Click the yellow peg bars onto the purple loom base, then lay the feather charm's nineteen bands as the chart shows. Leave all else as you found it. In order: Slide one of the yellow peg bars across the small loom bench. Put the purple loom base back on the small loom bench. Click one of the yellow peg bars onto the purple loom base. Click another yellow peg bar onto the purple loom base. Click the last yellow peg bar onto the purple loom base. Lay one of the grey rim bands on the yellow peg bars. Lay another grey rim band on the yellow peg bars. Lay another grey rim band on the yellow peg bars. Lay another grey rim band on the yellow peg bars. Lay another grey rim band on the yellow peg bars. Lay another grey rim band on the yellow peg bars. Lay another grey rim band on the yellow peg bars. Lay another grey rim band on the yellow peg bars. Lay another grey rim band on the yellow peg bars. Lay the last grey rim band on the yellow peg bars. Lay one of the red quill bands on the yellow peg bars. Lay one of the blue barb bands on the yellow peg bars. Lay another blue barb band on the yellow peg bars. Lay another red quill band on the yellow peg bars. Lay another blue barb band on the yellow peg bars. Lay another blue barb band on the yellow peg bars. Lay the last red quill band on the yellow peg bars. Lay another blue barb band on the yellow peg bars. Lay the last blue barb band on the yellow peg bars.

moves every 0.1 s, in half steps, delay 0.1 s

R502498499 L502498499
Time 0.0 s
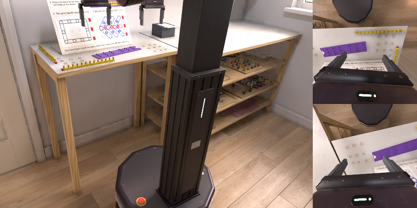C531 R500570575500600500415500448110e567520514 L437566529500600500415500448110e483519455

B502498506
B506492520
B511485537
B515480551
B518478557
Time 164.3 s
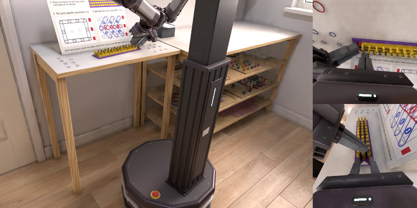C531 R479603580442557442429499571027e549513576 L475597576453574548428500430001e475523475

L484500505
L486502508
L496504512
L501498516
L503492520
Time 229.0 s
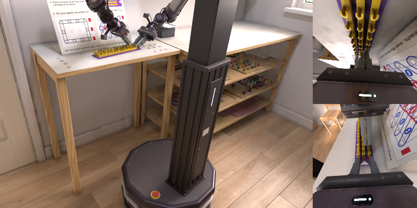C531 R479603580442557442429499571027e549513576 L469597575548574547429500571002e437505479

L480498498
L480498491
L480500487
L483502487
hold
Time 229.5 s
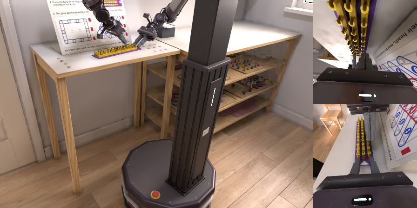C531 R479603580442557442429499571027e549513576 L465597574548574547430500571002e436504478

L496504498
L502504499
L503504498
L503504498
L504506495
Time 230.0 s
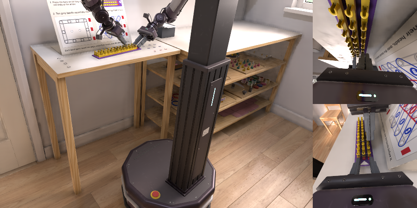C531 R479603580442557442429499571027e549513576 L465597573548574547430500571002e436504478

L503504493
L505502492
L505498492
L505494490
L509496488
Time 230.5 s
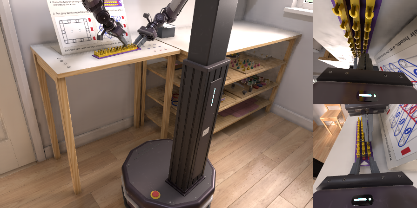C531 R479603580442557442429499571027e549513576 L466597572548574548429500571002e436505476

L510498486
L510502486
L510504486
L505508490
L500512493
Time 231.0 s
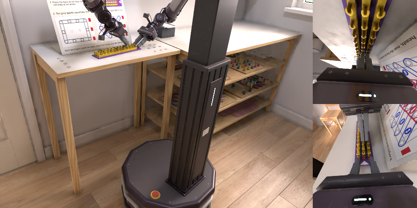C531 R479603580442557442429499571027e549513576 L469597570547574548429500571002e436506473

L494508501
L488504507
L484502512
L484502512
hold
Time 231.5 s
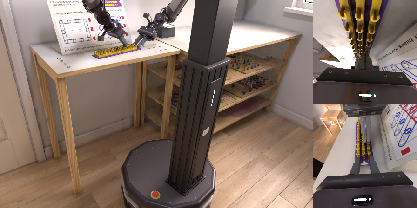C531 R479603580442557442429499571027e549513576 L466598572548574547430500571001e437505477

L490500504
hold
hold
hold
hold
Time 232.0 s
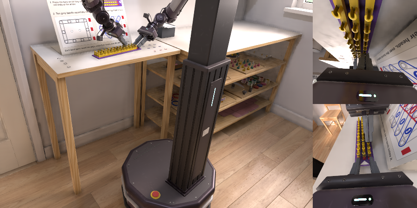C531 R479603580442557442429499571027e549513576 L466598573548574547430501571002e437505478

hold
hold
hold
hold
L494500501501498502507
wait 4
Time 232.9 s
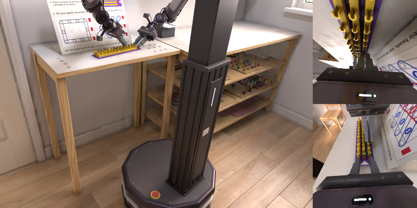C531 R479603580442557442429499571027e549513576 L465598573548574548429500571007e437505478

L500498500
L502494499498500501506
L501484497
L497472495
L477476474501490497500
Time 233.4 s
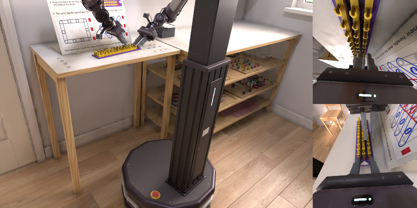C531 R479603580442557442429499571027e549513576 L465595572547575547429500571013e435504475

L449488444499480494500
L430498421497474492500
L425500417496470490500e479486409
L427502416496468490500
L425500417497470492500
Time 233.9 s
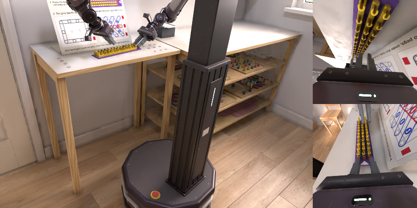C531 R479603580442558442429499571027e549513576 L446593553539573556414507550013e429501451

L425502417496470490500
L423502418496470490500
L425502417497470492500
L425500417497470492500
L425500417496470490500
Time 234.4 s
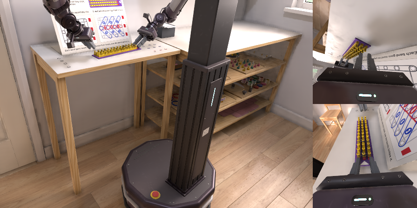C531 R479603580442558442429499571027e549513576 L425594529528572564404516524013e429495432

L425502417496470490500
L430506421497472492500
L435508429499474494500e500480474
L454518448497480495500
L477528474498490497500
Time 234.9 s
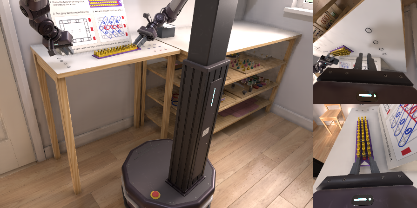C531 R479603580442558443429499571027e549512576 L407596509516572567403523499013e429489423

L495530491
L499522498
L501512502
hold
hold
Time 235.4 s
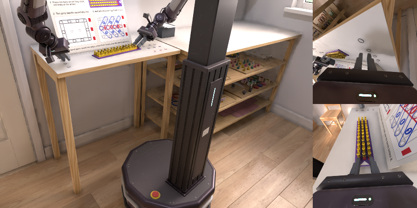C531 R479603579442558442429499571027e549512576 L406601508516572567403524498013e430493425

hold
hold
hold
L502498503
L502498503500498500500
hold
L503500501
hold
L503500501500500500496
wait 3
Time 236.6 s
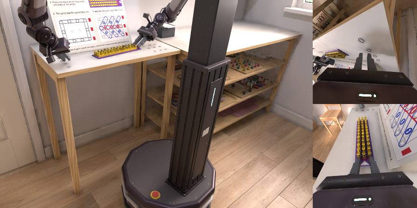C531 R479603579442558442429499571027e549512576 L406601508516572568403524497013e430493425

hold
hold
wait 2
L501498502498500501505
hold
hold
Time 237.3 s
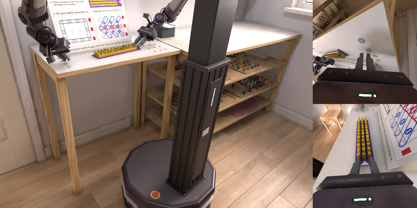C531 R479603579442558442429499571027e549512576 L406601508515572567403524497009e430493425

hold
hold
hold
L503500501500500500495
hold
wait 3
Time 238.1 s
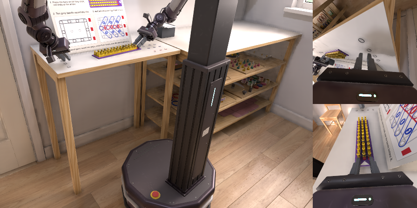C531 R479603579442558442429499571027e549512576 L406601508516572567403524497007e430493425

hold
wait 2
L503504501
L503510501501500502500
L503510501
L503508501
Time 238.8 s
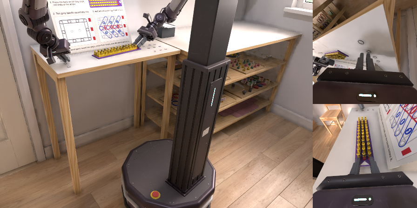C531 R479603579442558442429499571027e549512576 L406603508515572568403523497008e431494426

L498504501500500507500
L496502500499500517500
L498502501498500523500
L501502502499500524500
L503502501500500523500
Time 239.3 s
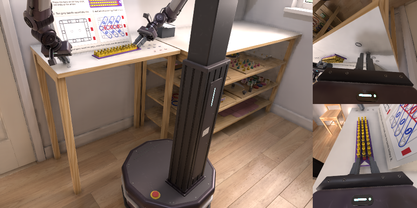C531 R479603579442558442429499571027e549512576 L406604508504574567400508497008e432493423

L503502501500500519500
hold
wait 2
L501500502500500500497
hold
hold
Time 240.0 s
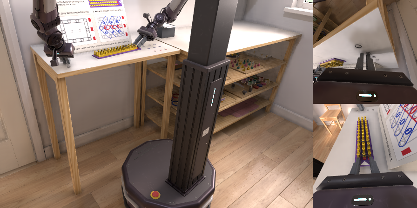C531 R479603579442558442429499571027e549512576 L406604508498574567400500497007e433493421

hold
hold
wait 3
L503484501
L506466506500502500500
L515448521498508501500
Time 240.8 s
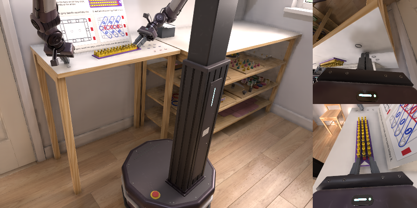C531 R479603579442558442429499571027e549512576 L406602508498574567400500497001e433491420

L531438539500516500500
L550450561500522500500
L563474576500526500500
L570488586500526500500
L571496588500526500500
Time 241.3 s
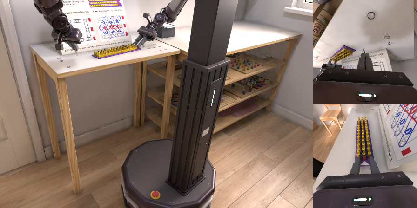C531 R479603579442558442429499571027e548512576 L418591523510574566401500516001e430491424

L572498587500526500500
L572498587500526500500e493532568
L572498587500526500500
L570498586500524500500
L571500585498524501500
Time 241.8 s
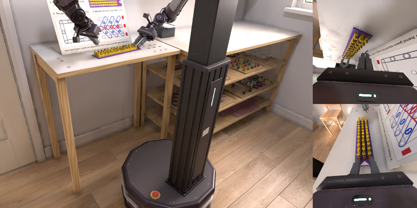C531 R479603579442558442429499571027e549513575 L437590547526574562408500539001e429500442

L570498586498526501500
L570498586500526500500
L570498586500524500500
L571498585500524500500
L569498582500524500500
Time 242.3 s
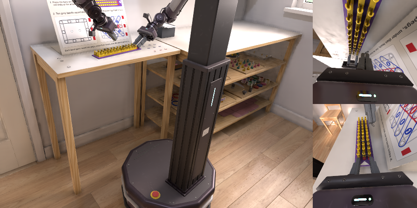C531 R479603580442557442429499571027e549513575 L457590570540574554420499560001e434505469

L560502571500520500500
L547504558498516501500
L530504538
L514504519500502500500
L503504505
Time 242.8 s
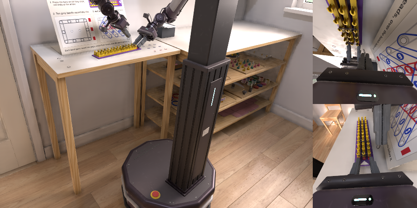C531 R479603580442557442429499571027e549513575 L470591586547575547430500571001e441504488

L500500500
hold
hold
hold
hold
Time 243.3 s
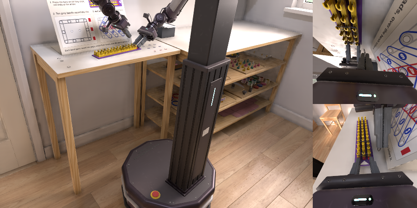C531 R479603580442557442429499571027e549513575 L470591587547574547430500571001e441504488

L499500498
L498500497
hold
hold
hold
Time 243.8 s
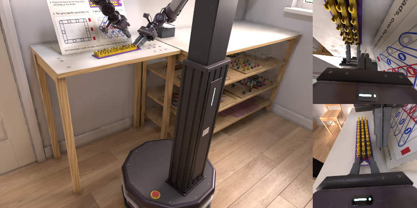C531 R479603580442557442429499571027e549513575 L470591586547574547430500571001e441504487

hold
hold
hold
hold
hold
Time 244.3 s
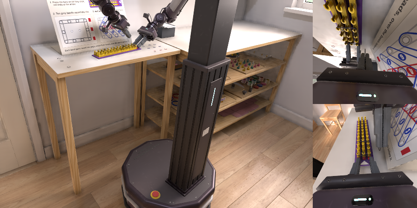C531 R479603580442557442429499571027e549513575 L470591586547574547430500571001e441504487

hold
L506514494
L513526487
L516520483
L517506485
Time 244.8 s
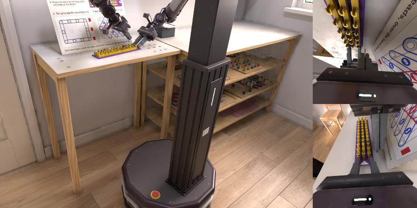C531 R479603580442557442429499571027e549513575 L472595585547574547429500571001e442506486

L514500484
L510500486
L510502489
L511506491
L507508493
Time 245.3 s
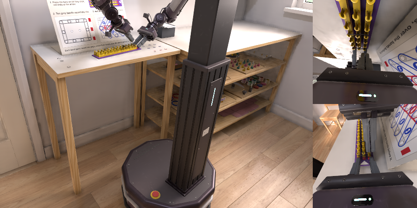C531 R479603580442557442429499571027e549513575 L475595581547574547429500571001e442507483

L506508494
L501506494e498496504
L499504494
L499500498
L507500503
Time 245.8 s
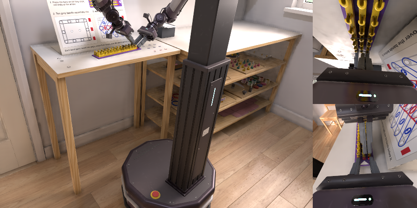C531 R479603580442557442429499571027e549513576 L476597580547574547429500571001e442507482

L508500505
L506500501
L500500493
L494500487
L490502487
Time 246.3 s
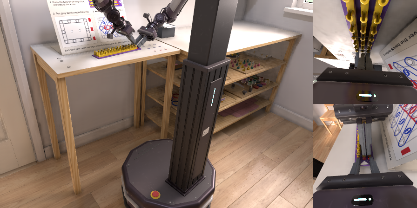C531 R479603580442557442429499571027e549513576 L477597579547574547429500571001e441507481

L488504491
L483500499
L480494503
L482492504
L482496504
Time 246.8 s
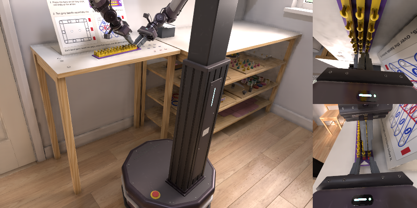C531 R479603580442557442429499571027e549513576 L473597578547574547430500571001e440506481

L481498500
L480498491
L480500487
L483502487
hold
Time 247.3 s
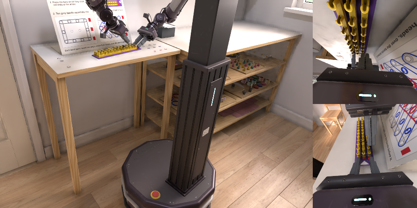C531 R479603580442557442429499571027e549513576 L468597577548574547430500571001e439505480

L496502498
L502504499
L503504498
L502504496
L502504496
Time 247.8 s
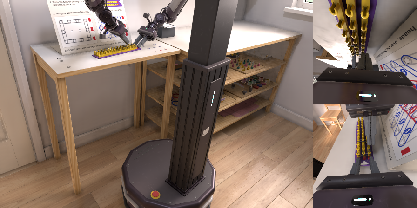C531 R479603580442557442429499571027e549513576 L468597577548574547430500571001e439506480

L503504493
L505504492
L504498491
L505494490
L507494489
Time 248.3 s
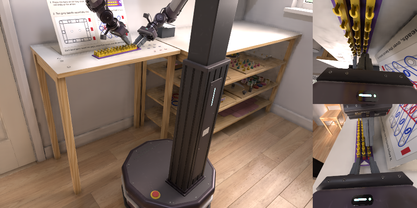C531 R479603580442557442429499571027e549513576 L470597576547574547430500571001e439506478

L509498488
L510500486
L509502488
L505508490
L500512496
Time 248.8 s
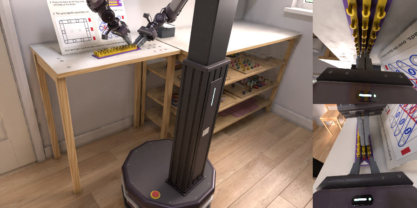C531 R479603580442557442429499571027e549513576 L472597574547574548429499571001e439507476

L494508501
L488504507
L484502512
L484500512
L486500508
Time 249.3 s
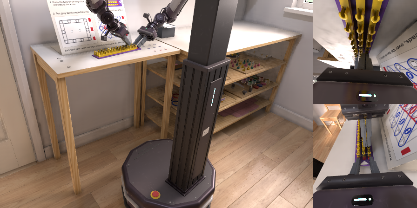C531 R479603580442557442429499571027e549513576 L470598576548574547430500571001e440506480

hold
hold
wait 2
L494500501501500502507
hold
hold
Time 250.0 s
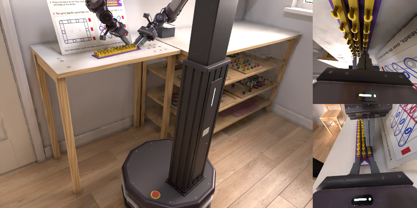C531 R479603580442557442429499571027e549513576 L469598576548574547430500572001e440506481

hold
hold
L497498499
L497494499498500501506
L497484499498498501500
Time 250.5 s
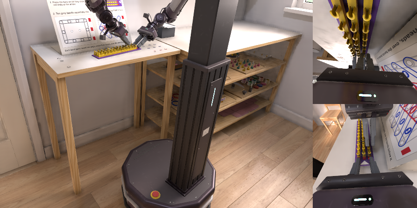C531 R479603580442557442429499571027e549513576 L468598576548574547430500571013e439506480

L501472502498496501500
L500476500491482501500
L501488502479462501500
L501496502472448503500
L500498504470444505500
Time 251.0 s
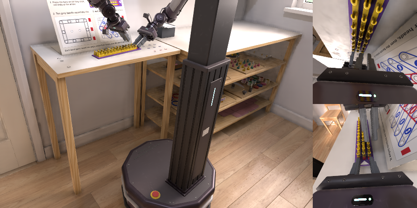C531 R479603580442557442429499571027e549513576 L468593577534582547414507550013e439508475

L499500503469444503500
L500502500469444500500e523510521
L502500499470442497500
L503502498471442492500
L504504500473444486500
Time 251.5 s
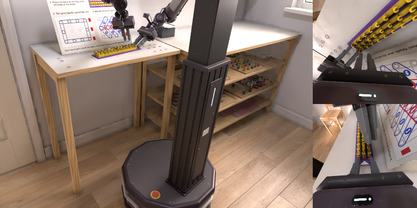C531 R479603580442557442429499571027e549513576 L468593577513593534401516495013e446511479

L504504500475444482500
L506504499477444481500
L508504497477444481500
L509506499480448482500
L507510500484458486500
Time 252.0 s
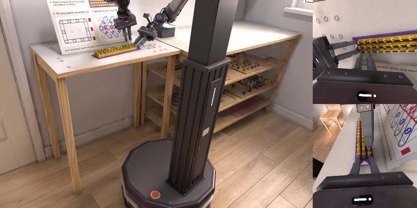C531 R479603580442557442429499571027e549513575 L470595577516597520422524442013e457514487

L503510501490474492500
L500510500495490496500
L499508498
hold
hold
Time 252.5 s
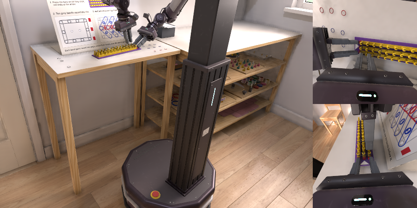C531 R479603580442557442429499571027e549513575 L471597577518597517431524432013e459514489

L500500500500500500497
hold
hold
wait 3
L499502498
L499504498
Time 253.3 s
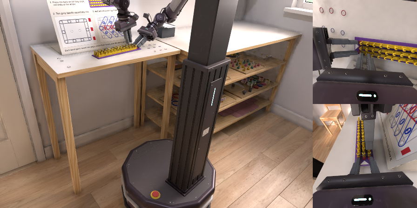C531 R479603580442557442429499571027e549513575 L471597577518597517431524432010e459513489

L499506498
L500506500
L498504497
L495500496499500503500
L496502498492500510500
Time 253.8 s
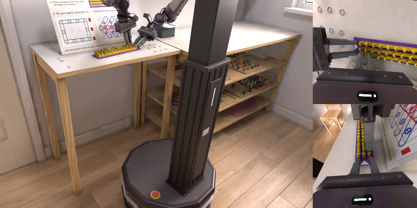C531 R479603580442557442429499571027e549513575 L470599576517597517431524432010e459514489

L499504498481500519500
L500504500477500524500
L500504500479500523500
L500504500487500513500
L499504498
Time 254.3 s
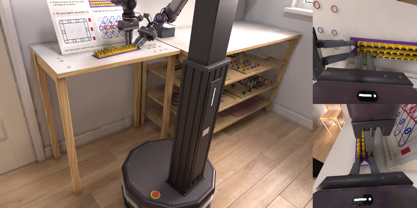C531 R479603580442557442429499571027e549513575 L470600577500600500429500430010e464509500

L501506497
L501508497
L500510500
hold
L501510497
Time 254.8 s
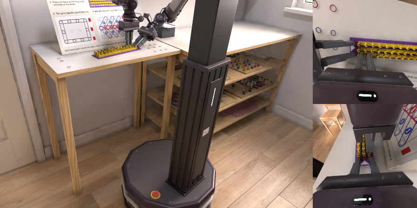C531 R480603580442558442429499571027e549513576 L470600577500600500429500430010e464508500

hold
L501508497
hold
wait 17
L501502497
L501498497
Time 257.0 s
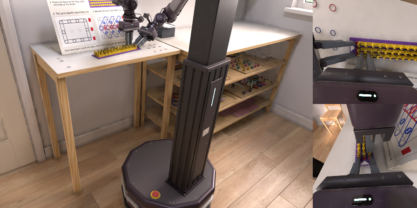C531 R480603580442557442429499571027e549513576 L470601577500600500429500430010e464508500

L501496497
L499496498
L500494500
L500492500
L499490498
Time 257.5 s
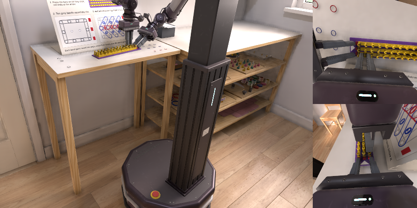C531 R479603580442557442429499571027e549513576 L470600577500600500429500430010e464509500

L499486498e494496501
L499482498
L496480498500500500503
L481488484505506504500
L458496467510512508500
